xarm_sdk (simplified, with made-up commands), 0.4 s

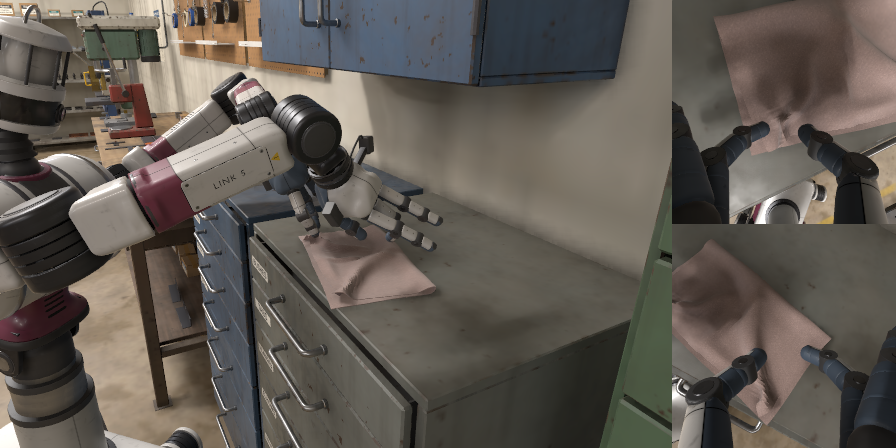R 710 88 1197, 26 56 -79, 96 -23 16, 34, tips 0 -27 145, 23 101 131, 0 25 146, -23 102 129. L 554 228 1142, 40 9 -91, 28 -96 3, 29, tips 0 24 145, 23 -100 132, 0 -23 146, -23 -102 129. Camera 875 -611 1489, -29 89 -36, 95 31 0
right.set_servo_cartesian([710.4, 88.1, 1197.1, 168.8, -36.4, 83.0])
right.set_gripper_position(231)
right.move_thumb(0.0, -27.1, 144.8)
right.move_index(23.0, 100.5, 131.1)
right.move_middle(0.0, 24.9, 146.4)
right.move_ring(-23.0, 102.4, 129.1)
left.set_servo_cartesian([554.3, 228.0, 1141.6, 177.9, -24.3, 17.2])
left.set_gripper_position(193)
left.move_thumb(0.0, 23.7, 144.8)
left.move_index(23.0, -99.6, 131.8)
left.move_middle(0.0, -22.5, 146.5)
left.move_ring(-23.0, -102.5, 129.2)

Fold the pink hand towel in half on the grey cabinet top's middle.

right.set_servo_cartesian([710.2, 88.1, 1197.2, 168.8, -36.4, 83.0])
right.set_gripper_position(232)
right.move_thumb(0.0, -27.2, 144.8)
right.move_index(23.0, 102.7, 128.9)
right.move_middle(0.0, 25.7, 146.2)
right.move_ring(-23.0, 102.4, 129.3)
left.set_servo_cartesian([561.8, 241.0, 1174.9, 178.0, -24.3, 17.2])
left.set_gripper_position(192)
left.move_thumb(0.0, 23.9, 145.5)
left.move_index(23.0, -104.2, 127.4)
left.move_middle(0.0, -22.4, 146.5)
left.move_ring(-23.0, -102.1, 129.5)
